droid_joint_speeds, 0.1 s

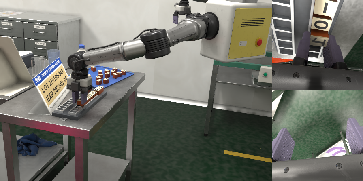R joints 102 27 -89 88 100 -96 62, 561 -108 301, 0 0 -100, 0 -100 0, 94. L joints 96 120 -113 81 90 -72 94, 99 791 60, 0 0 -100, -73 -68 0, 26. Torso joints 339. Base. Camera -1077 1242 572, 80 -50 -35, -51 -86 5

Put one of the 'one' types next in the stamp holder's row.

[0.00, 0.00, 0.00, 0.00, 0.00, 0.00, 0.00, 0.00, 0.03, -0.03, -0.10, -0.03, 0.01, 0.08, 0.00, 0.76, 0.000, 0.000, 0.000, 0.00]
